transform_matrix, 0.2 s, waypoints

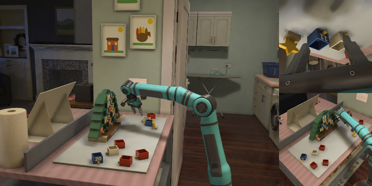R 691 -238 116, -21 -40 -89, 88 -48 1, 65. Base. Camera 71 1576 638, 31 -93 -19, -95 -32 2
matrix: 0.429 0.879 -0.208 0.691 0.782 -0.476 -0.403 -0.238 -0.453 0.011 -0.891 0.116; gripper: 0.065
base: 0.000 0.000 0.000

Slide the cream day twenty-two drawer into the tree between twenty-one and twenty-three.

matrix: 0.759 0.560 -0.333 0.694 0.512 -0.829 -0.225 -0.301 -0.402 0.000 -0.916 0.099
